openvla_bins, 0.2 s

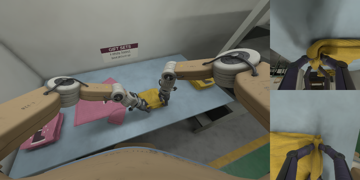R 202 91 671, 11 59 80, 33 74 -59, 5, tips 0 -7 143, 0 14 144. L 100 124 649, 58 33 74, -33 -74 59, 6, tips 0 15 143, 0 -7 142. Base. Head 0 52. Camera 621, 0 -61 -79

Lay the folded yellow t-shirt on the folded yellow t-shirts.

127 119 119 127 128 128 0 128 128 128 128 127 127 127 120 120 127 129 127 0 128 127 128 128 129 127 128 128 128 128 128
